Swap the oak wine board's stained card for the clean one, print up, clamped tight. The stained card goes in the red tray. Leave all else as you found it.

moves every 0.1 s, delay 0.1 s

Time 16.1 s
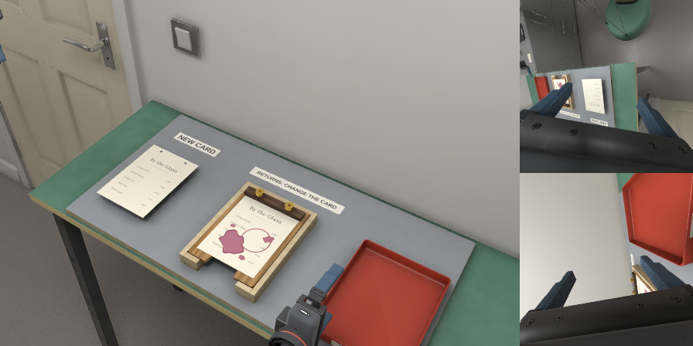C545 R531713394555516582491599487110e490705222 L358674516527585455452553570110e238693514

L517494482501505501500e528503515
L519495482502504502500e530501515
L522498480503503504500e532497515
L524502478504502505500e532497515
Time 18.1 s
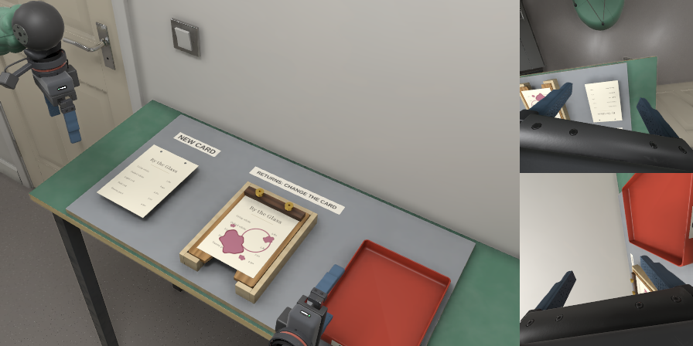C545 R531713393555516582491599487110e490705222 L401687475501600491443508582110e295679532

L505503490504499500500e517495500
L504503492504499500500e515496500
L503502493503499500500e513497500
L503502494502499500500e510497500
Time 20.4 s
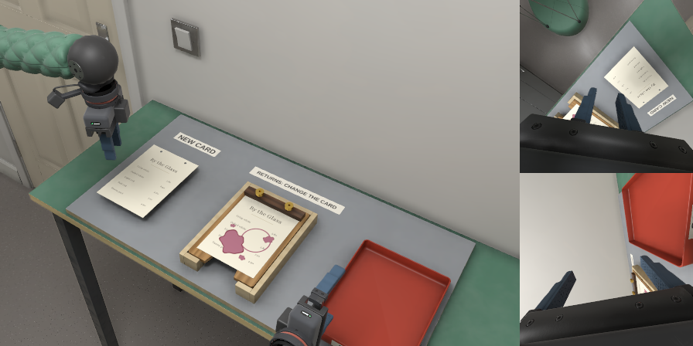C545 R532713393555516582491599487110e490705222 L427699469499600500516501599034e320677531

L551520500500557499500e550518494
L550519500500555499500e549518492
L550519501500554499500e548517490
L550519501500554498500e545516489
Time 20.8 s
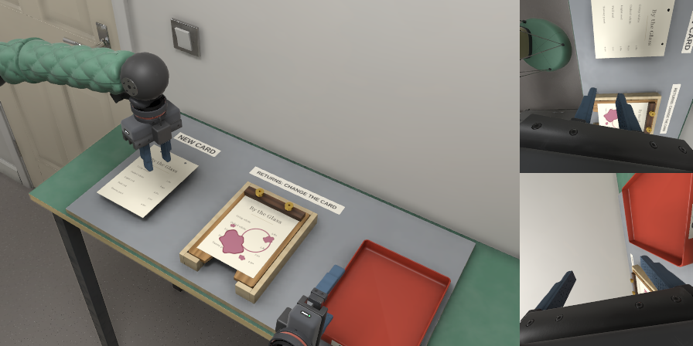C545 R531713393555516582491599487110e490705222 L446706469499600499576501565034e339683529

L551520501500555498500
L551519501500555499500
L550519501501553499500
L549519501501553499500e543510482
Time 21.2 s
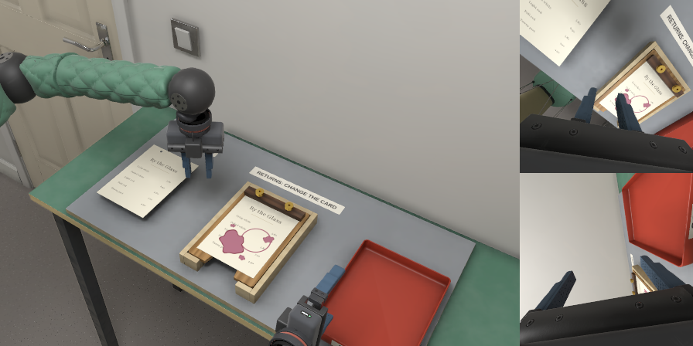C545 R531713393555516582491599487110e490705222 L467715469499600499600501496034e357689524

L548518501500552499500e541508481
R498498500 L547517501500551499500e540510480
L549518501500551498500e543510477
L551520501500550499500e544509474
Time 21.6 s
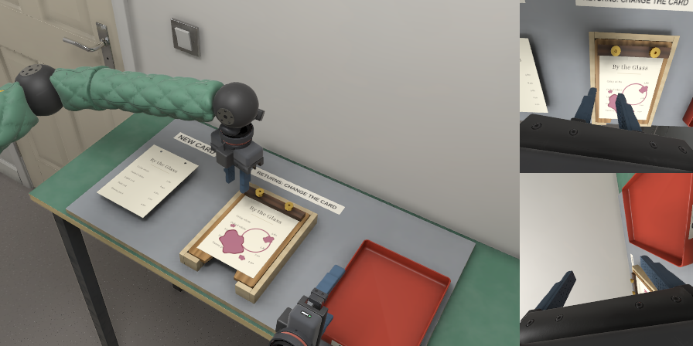C545 R531713393555516582491599487110e490705222 L490724469499600500564500423034e373692517

L551519502500543499500
L548517501500530499500
L540515501501517499500
L525508501
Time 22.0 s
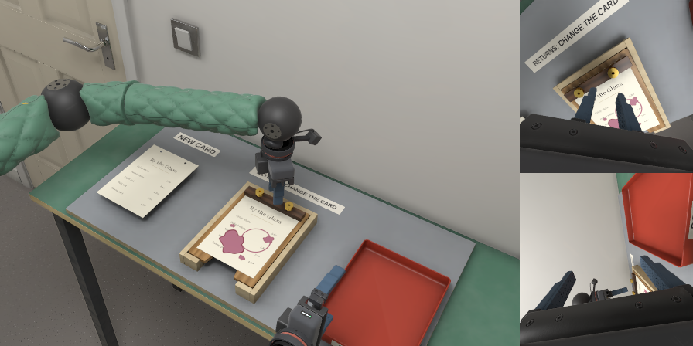C545 R532713393555516582491599487110e490704222 L511733469499600500516500401034e389695506

L513502501
L503499502
hold
L498498500500500499500
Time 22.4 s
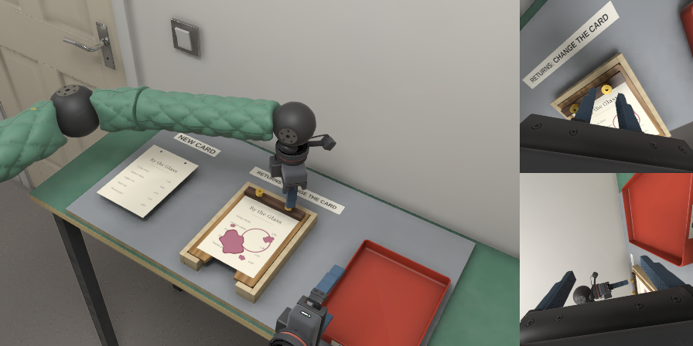C545 R531713393555516582491599487110e490704222 L516735470499600500514500401034e394696502

hold
hold
L499498500
hold
hold
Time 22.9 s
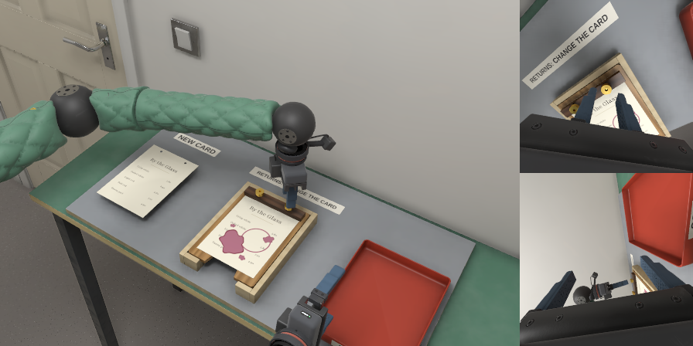C545 R531713393555516582491599487110e490704222 L516735470500600500513500401034e394696502

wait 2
L499500500
L499502501
L499509501500501500500
L498514500500502500500
L498515500500502500500
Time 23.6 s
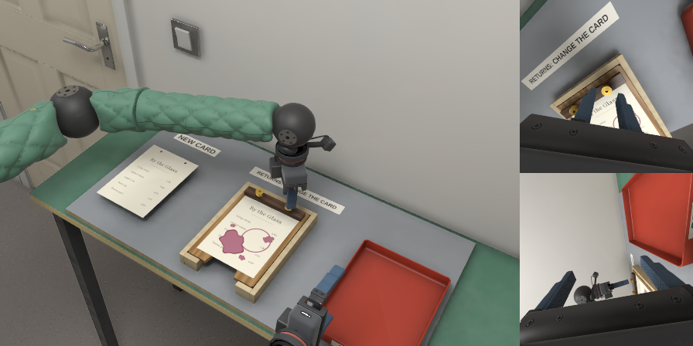C545 R531713393555516582491599487110e490704222 L516736470500600500513500401034e394697502

L499511500500502500500
L499506500
hold
hold
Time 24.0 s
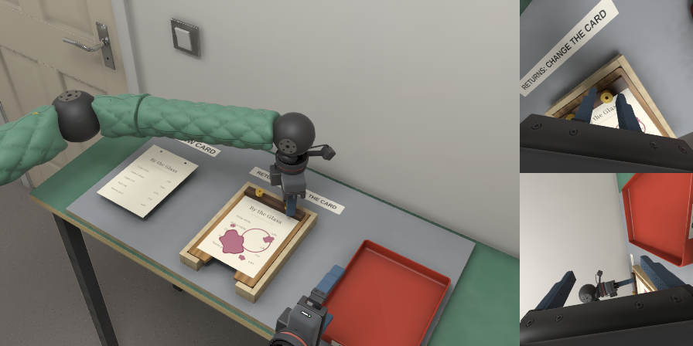C545 R531713393555516582491599487110e490704222 L516742470500600500510500401034e394700502

L498498501500500499466
hold
hold
L499498500
